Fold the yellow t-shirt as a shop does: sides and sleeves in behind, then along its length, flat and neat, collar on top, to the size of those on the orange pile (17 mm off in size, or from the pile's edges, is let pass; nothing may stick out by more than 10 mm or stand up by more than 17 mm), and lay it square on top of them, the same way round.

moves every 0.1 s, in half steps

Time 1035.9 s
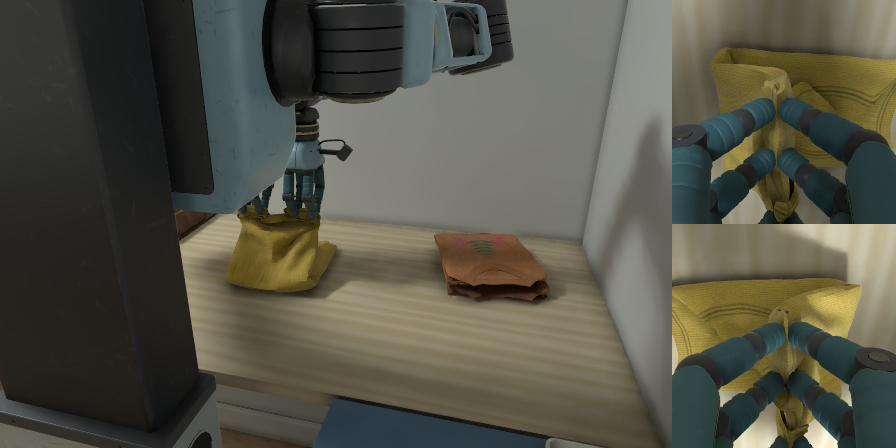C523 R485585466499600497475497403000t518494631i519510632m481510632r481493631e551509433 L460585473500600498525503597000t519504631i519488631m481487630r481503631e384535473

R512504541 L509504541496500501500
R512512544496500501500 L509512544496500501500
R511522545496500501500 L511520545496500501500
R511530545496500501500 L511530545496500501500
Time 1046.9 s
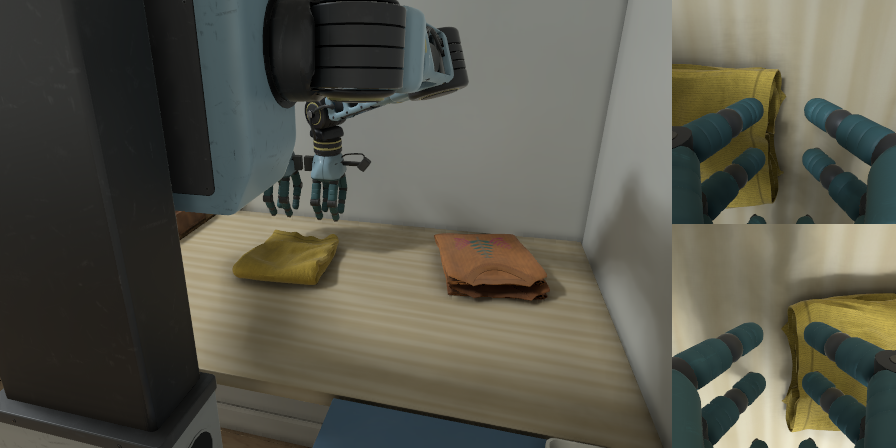C523 R495599501501600505475505403024t518480631i519520631m481520631r481480631e538518441 L469599508501600505525495597024t519520631i519480631m481480631r481521631e398535474

R485484436496500501500 L485484436496500501500
R484488432496500501500 L484488432
R482492428 L482492428496500501500
R482494425496500501500 L481494423496500501500
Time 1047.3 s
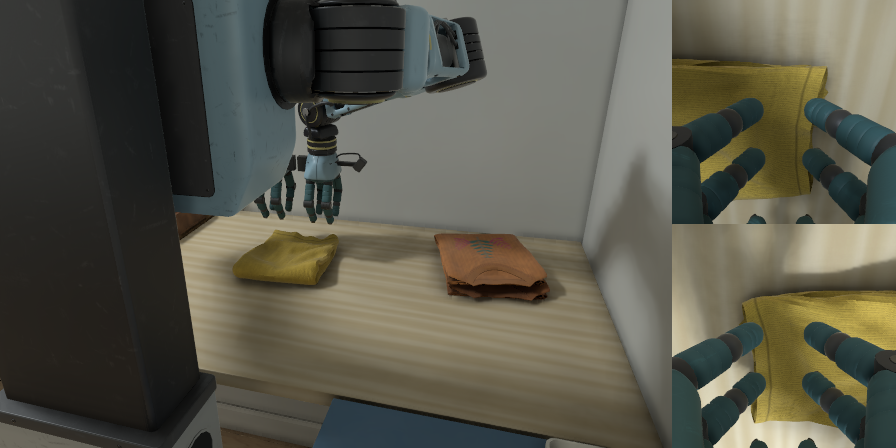C523 R493597491500600503475503403024t518480631i519520631m481520631r481480631e544516438 L466597498501600504525496597024t519520631i519480631m481480631r481521631e392536474

R481494423 L480496422494500500500
R480494422496500501500 L481496421
R481496423 L481496423496500501500
R481498423494500500500 L481498423
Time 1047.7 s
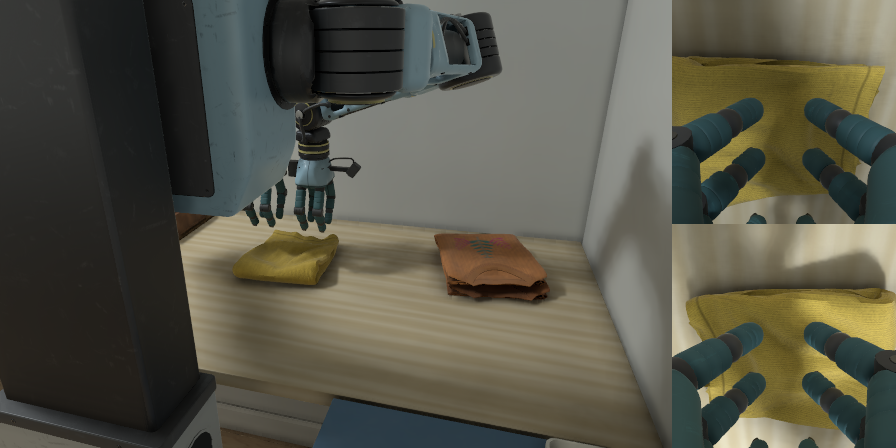C523 R489596477500600502475502403024t518480631i519520631m481520631r481480631e548514435 L463596484501600502525498597024t519520631i519480631m481480631r481521631e386537473

R482500428 L482500428496500501500
R484500432 L484500432
R484502438 L485502436
R485502442 L485502442
